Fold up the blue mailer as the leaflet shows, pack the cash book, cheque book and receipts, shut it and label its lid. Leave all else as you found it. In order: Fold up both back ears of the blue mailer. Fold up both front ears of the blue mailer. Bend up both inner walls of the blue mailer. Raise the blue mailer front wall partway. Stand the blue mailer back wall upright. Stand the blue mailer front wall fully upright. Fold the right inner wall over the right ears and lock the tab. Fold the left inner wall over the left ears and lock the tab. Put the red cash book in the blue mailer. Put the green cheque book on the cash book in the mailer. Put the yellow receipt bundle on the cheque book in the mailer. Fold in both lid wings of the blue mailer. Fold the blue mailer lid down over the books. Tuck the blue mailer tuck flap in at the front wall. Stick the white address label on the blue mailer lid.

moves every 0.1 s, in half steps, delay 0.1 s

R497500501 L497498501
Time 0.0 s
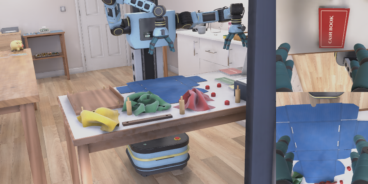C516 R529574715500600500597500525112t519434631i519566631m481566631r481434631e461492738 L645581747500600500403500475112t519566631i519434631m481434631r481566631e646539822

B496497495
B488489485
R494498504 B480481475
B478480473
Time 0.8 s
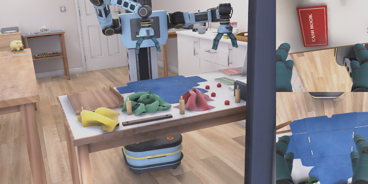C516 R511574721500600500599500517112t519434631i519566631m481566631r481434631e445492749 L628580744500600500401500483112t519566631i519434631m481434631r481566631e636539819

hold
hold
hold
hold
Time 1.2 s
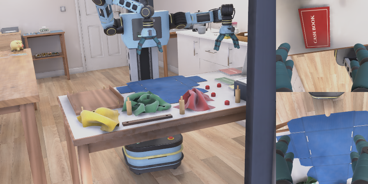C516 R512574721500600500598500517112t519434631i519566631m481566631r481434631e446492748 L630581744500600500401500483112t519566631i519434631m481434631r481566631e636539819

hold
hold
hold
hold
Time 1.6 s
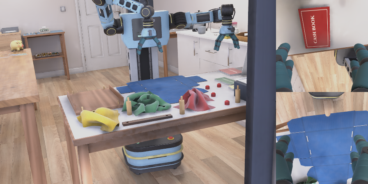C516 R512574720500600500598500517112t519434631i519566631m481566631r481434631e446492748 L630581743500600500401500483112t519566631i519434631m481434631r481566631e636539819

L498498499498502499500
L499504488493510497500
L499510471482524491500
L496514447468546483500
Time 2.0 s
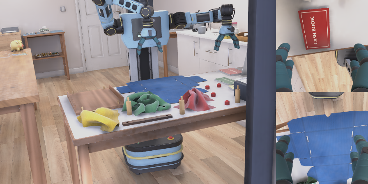C516 R512574721500600500599500517112t519434631i519566631m481566631r481434631e446492748 L630581743500600499401500484112t519566631i519434631m481434631r481566631e636539819

L490514422454570471500
L479506399440594458500
L463494383428616441500
L450480381421632425500
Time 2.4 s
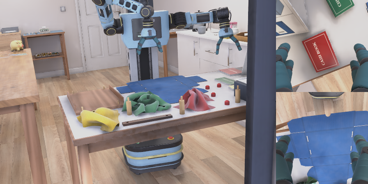C516 R512574721500600500598500517112t519434631i519566631m481566631r481434631e446492748 L629584731509597476402513517112t519566631i519434631m481434631r481566631e636540820

L450476401418636408500
L472486442422624394500e485544577
L497504492432604388500e475554603
L507520537444588385500
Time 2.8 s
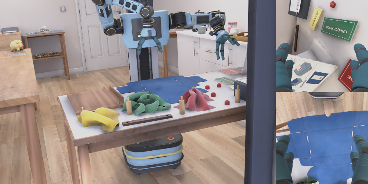C516 R512574720500600500598500517112t519434631i519566631m481566631r481434631e446492748 L623581712513564424461574556112t519566631i519434631m481434631r481566631e636544826

L497532567454578387500
L476538584466572391500
L457538590474566401500
L445536587481558414500
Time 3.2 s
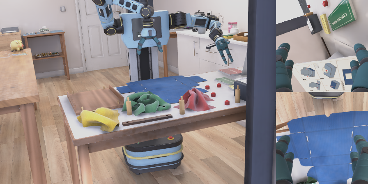C516 R512574721500600500598500517112t519434631i519566631m481566631r481434631e446492748 L623585722506535406536587535112t519566631i519434631m481434631r481566631e629552846

L445534578488550428500
L453528562493540446500
L467518542497526465500
L481510522
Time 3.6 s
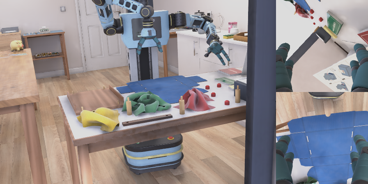C516 R512574721500600500599500517112t519434631i519566631m481566631r481434631e446492748 L614591734493528404574566513112t519566631i519434631m481434631r481566631e620553859

L491502509501506494500
hold
hold
hold
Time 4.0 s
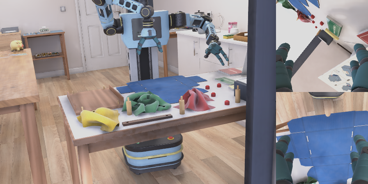C516 R512574721500600500599500517112t519434631i519566631m481566631r481434631e446492748 L613592736490528405578562511112t519566631i519434631m481434631r481566631e619551861

L497498501
hold
L497498501498500499500
L491494496496506494500
L471482482491524478500
L439468464484548455500
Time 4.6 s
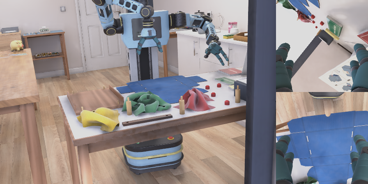C516 R512574721500600500598500517112t519434631i519566631m481566631r481434631e446492748 L613591735490528405578562510112t519566631i519434631m481434631r481566631e619552861

L402458449472576429500e552492427
L367454445462604404500e563490400
L341464457451628384500
L331482477441646368500
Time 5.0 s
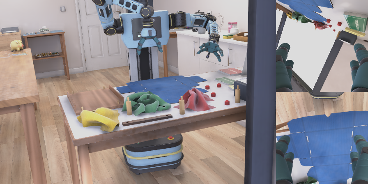C516 R512574721500600500599500517112t519434631i519566631m481566631r481434631e446492748 L602586729469523408590538480112t519566631i519434631m481434631r481566631e626550851

L342506498437656359500
L371526510435660358500
L413538511439656362500
L454538503448644373500
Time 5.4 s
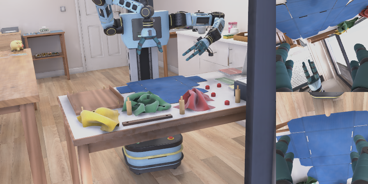C516 R512574721500600500598500517112t519434631i519566631m481566631r481434631e446492748 L572585727425544450531455416112t519566631i519434631m481434631r481566631e636545826

L486530491456624388500e488446363
L505516485464600408500
L510506483475572431500
L509500486485542457500
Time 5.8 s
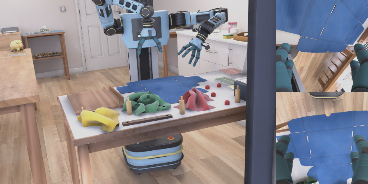C516 R512574720500600500598500517112t519434631i519566631m481566631r481434631e446492748 L568592727444581485437446444112t519566631i519434631m481434631r481566631e635537802

L505498494492520479500
hold
hold
hold
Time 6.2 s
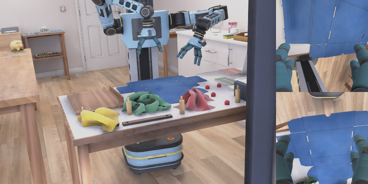C516 R512574721500600500598500517112t519434631i519566631m481566631r481434631e446492748 L569592725457590488419456462112t519566631i519434631m481434631r481566631e633533796

hold
L497500501
L496500503
L495500502
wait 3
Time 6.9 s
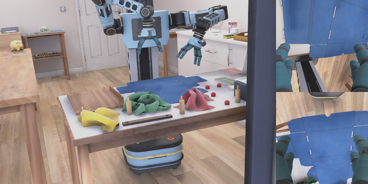C516 R512574721500600500599500517112t519434631i519566631m481566631r481434631e446492748 L569592725457590488419456462112t519566631i519434631m481434631r481566631e633533796

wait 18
R483508499501460498500t500503500i500497500m500497500r500503500 L492500512501502494500t500497500i500504500m500504500r500496500
R467518495500422496500t500512500i500488500m500488500r500512500 L486504520502506487500t500488500i500512500m500512500r500488500
R455526492501392494500t500512500 L483506525502508481500t500488500i500512500m500512500r500488500
R450528489499382493500t500511500i500489500m500489500r500511500 L481506526501510479500t500489500i500511500m500511500r500489500
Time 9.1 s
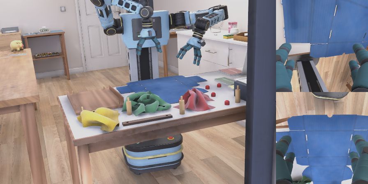C516 R511575720501600501594499534107t519439632i519562632m481562632r481438632e443494747 L568593726459591489417458462107t519561631i519438631m481438631r481562631e633533796

R450528489497378492500t500511499i500490499m500490499r500510499 L482506529501510479500t500489500i500511500m500511500r500489500
R449528491495376491500t500511496i500489498m500489498r500511498 L482508529502510481500t500489496i500511498m500511498r500489498
R451528492495376493500t500511490i500489493m500489493r500511493 L482510529502508481500t500489491i500511493m500511493r500489493
R451528492495376493500t500517482i500486486m500486486r500514486e441546494 L483510527502508481500t500484483i500513486m500513486r500487486
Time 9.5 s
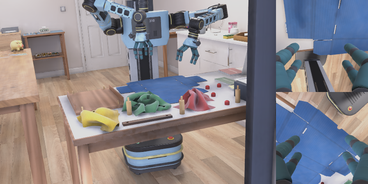C516 R503580718505600501551496586077t519454630i519548631m481548631r481452631e431502743 L566594731470595492411469467077t519546631i519452631m481452631r481548631e632531793

R452528490493378492500t500515485i500484483m500484483r500516483e445544498 L483512525501508483500t500485484i500516483m500516483r500484483
R452528490491378491500t500511489i500487486m500487486r500513486e445544503 L486516524502508486500t500489488i500513486m500513486r500487486
R452528490491378491500t500509494i500491490m500491490r500509490e445546505 L489518519502506487500t500491493i500510490m500510490r500490490
R451528492489376490500t500507497i500492494m500492494r500508494e448546506 L490520515502506490500t500492497i500508494m500508494r500492494
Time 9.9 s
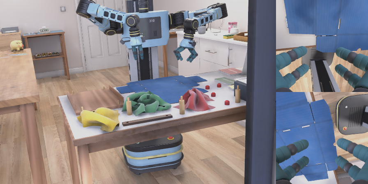C516 R495585716508600502484499599042t519473613i519530615m481530615r481470615e422510743 L563596735479598494407478471042t519528613i519470615m481470615r481530615e630530790

R451528492489376490500t500502498i500492496m500492496r500508496 L495522511t500497498i500508496m500508496r500493496
R452528490486376491500t500503499i500498498m500498498r500502498 L496524509502502496500t500497499i500502498m500502498r500498498
R452528490485378490500i500497499m500497499r500503499 L497524505t500499500i500501499m500501499r500499499
R452528490485378490500t500503499i500497498m500497498r500503498 L498524504t500497499i500503498m500503498r500497498
